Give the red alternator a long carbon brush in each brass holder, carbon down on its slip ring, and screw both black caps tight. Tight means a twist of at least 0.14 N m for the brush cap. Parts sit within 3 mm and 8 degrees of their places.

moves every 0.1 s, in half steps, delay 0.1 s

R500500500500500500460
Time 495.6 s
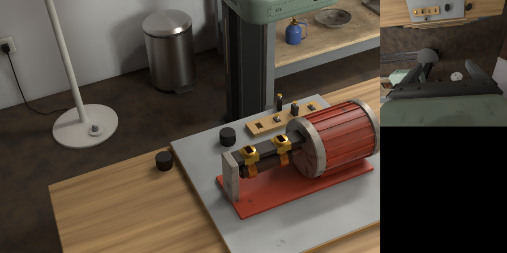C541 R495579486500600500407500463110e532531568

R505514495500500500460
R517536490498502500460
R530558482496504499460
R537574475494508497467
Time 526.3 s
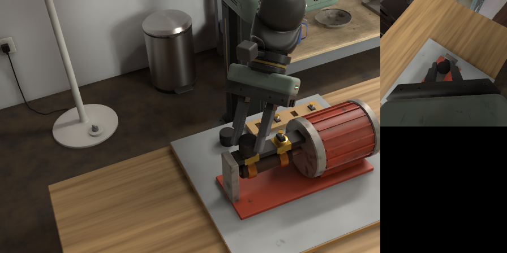C541 R510643399462581455423500564031e552580511

R498502502498566500500
R500502502498540500510
R502502500498504500500
R504502497498468500500
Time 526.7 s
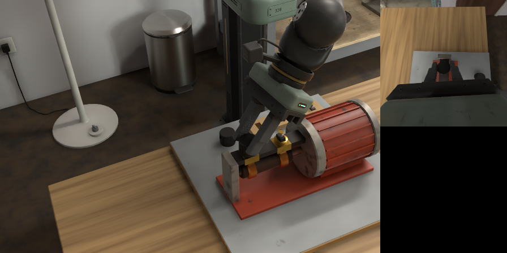C541 R510643400448581473454500589041e552593506

R504500497498438500500
R502500498500420500500
R502502498500412500500
R506502497500408498500
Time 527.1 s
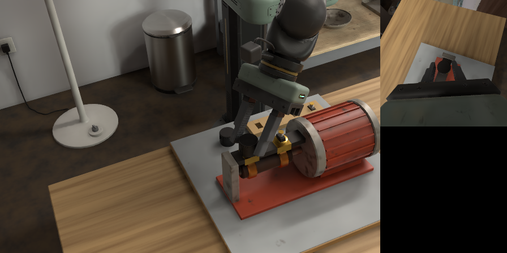C541 R511644399466581452418500557041e547573514

R508500499500406498500
R506498499500404500500
R506496499500404500500
R502496498500402498500
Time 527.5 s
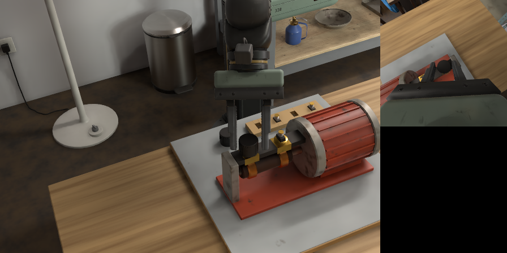C541 R513644399506581442401499488041e518572519

R500496500500406498500
R496500503500426498500
R497502505500450498484
R496502503500486498500
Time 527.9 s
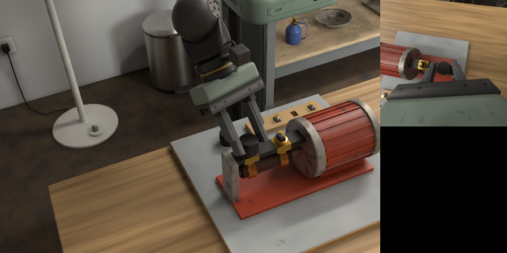C541 R513643399539581456426499433040e508592513

R498502498502522498500
R495504497502556500500
R495504497502578500500
R494506499500588500500
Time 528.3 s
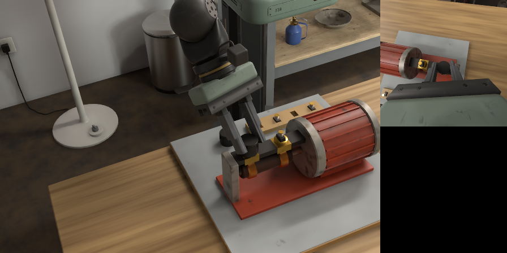C541 R513643399528581448412499453031e511577518

R494506499502590500500
R494508501502592498500
R494508503502594498500
R494506503502596498500
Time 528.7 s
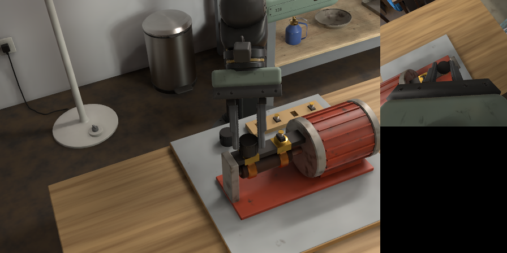C541 R511643399488580442402500520031e538569517

R494506503502596498500
R494504503500594498500
R498504502500580498500
R500502502498560500510
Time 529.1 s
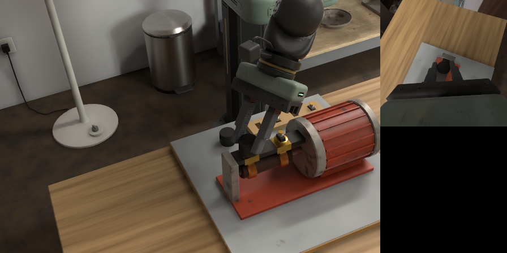C541 R510643399454581464439500579031e553587508

hold
R502504498500492500500
R500500498500458500500
R502500498500432500500
